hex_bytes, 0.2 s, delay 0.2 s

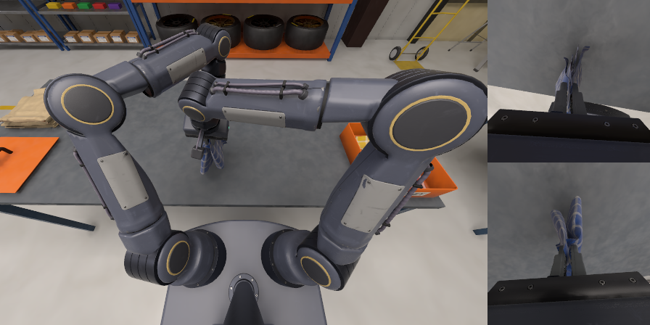R -108 408 335, -13 94 30, -99 -14 1, 7. L -107 408 438, -14 97 -18, 99 14 -1, 5. Base. Head 0 58. Camera 1451, 0 85 53, 100 0 0

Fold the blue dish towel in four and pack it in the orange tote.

7FF800801800800800F00802800800800800800EF77A153F7FF800800
